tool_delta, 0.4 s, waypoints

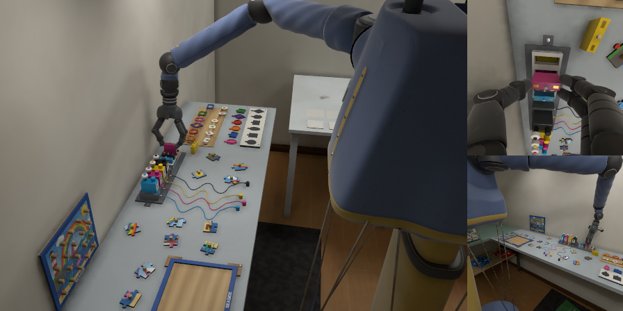R -268 953 1624, -4 99 -17, 99 1 -15, 48, tips 0 -35 176, 15 35 178, -15 35 178. Base. Camera 1842, 1 53 85, 100 -1 0

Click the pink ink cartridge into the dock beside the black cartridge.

R500499502500500500485t500517496i500485496m500485496
